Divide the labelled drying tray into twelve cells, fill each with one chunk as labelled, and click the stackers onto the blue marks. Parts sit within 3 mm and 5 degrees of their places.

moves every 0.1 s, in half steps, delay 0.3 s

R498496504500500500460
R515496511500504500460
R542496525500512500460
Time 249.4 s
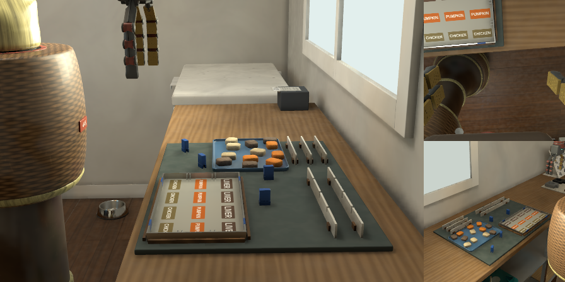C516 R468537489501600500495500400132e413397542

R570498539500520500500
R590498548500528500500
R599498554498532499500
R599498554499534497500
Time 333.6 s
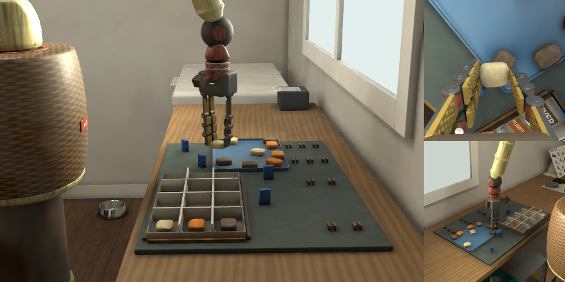C516 R503599598501600501580500440039e460435591

R465496395500536500500
R462498396497536501500
R464498397497536501500
R464496397498534499500
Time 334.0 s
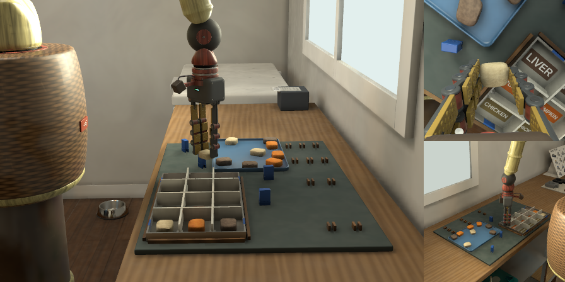C516 R494599573501600501559500419039e457432572

R465496395498534499500
R465496395499536502500
R465498395499536502500
R467498396497536501500
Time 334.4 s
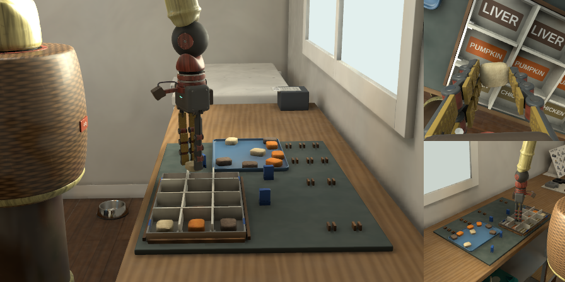C516 R486599551501600500536500407039e453431556

R466500402497534501500
R473506421498526499500
R480512446498516499500
R490508474
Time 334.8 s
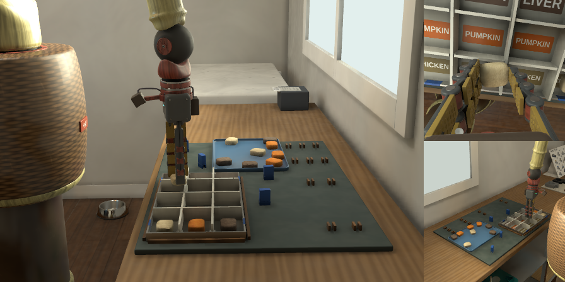C516 R480599531501600501513501401039e449431545

hold
R501496503
R499496502
R497500501
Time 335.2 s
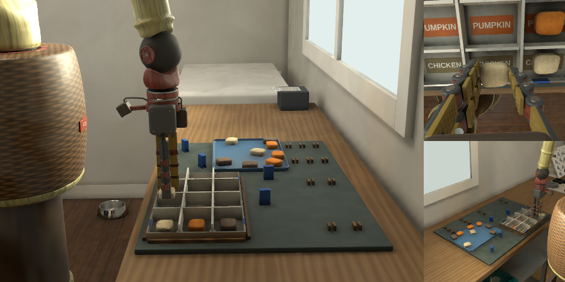C516 R476601519501600501499501400038e446434536

R499520502
R500540504
R500542504
R498530504500500500506
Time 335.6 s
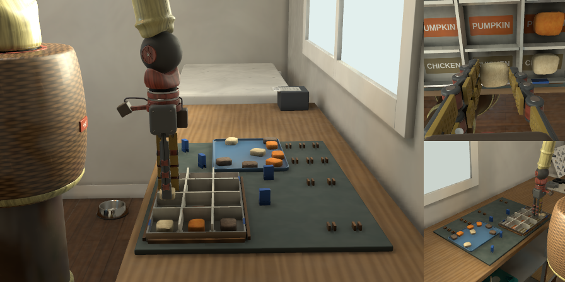C516 R476601519501600500500500400038e447434536

R497514503
R497502503
hold
hold
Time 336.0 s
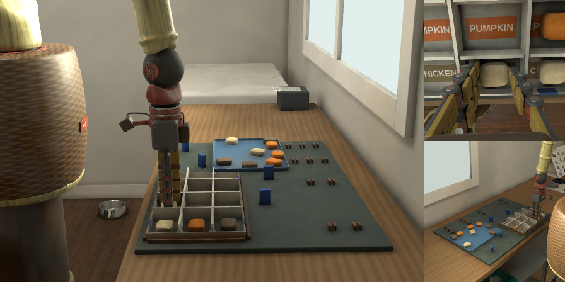C516 R476610519500600500500500400038e450441534

hold
hold
hold
hold
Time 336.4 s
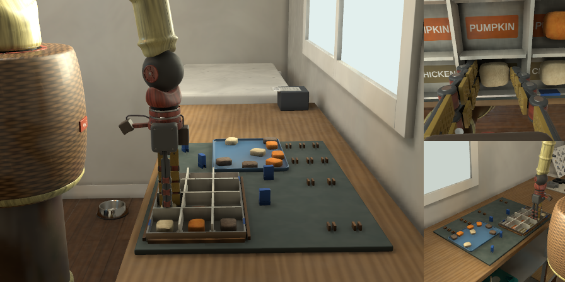C516 R476610519501600500500500400045e451442534

hold
hold
R496498505
hold
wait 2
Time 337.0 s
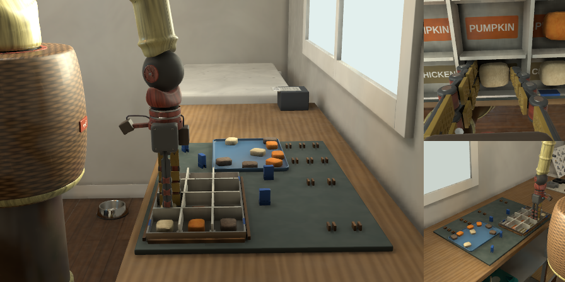C516 R476610519501600500500500400045e451442534

R499466502500500500508
R505440509500498500500
R527438533498488499500
R547458562499478502500
